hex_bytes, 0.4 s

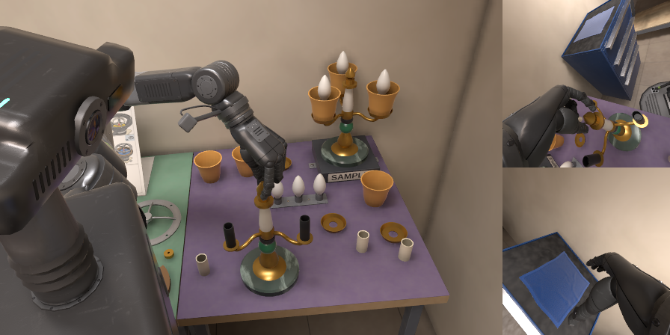R 307 301 -105, 0 100 0, 93 0 37, 96, tips 15 -12 123, 21 106 124, 4 106 125, -13 107 122, -28 104 102. L -20 542 615, 0 100 0, -79 0 62, 6, tips -2 -33 125, 32 -61 125, 6 -45 69, -10 -42 61, -21 -40 55. Base. Camera 811, -5 62 78, 100 8 0

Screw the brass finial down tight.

800800800800800800000800800800800800800800800800800800800800800800800800800800800800D5B8E28337F873C7D97FC800800800800800800800800800800800800
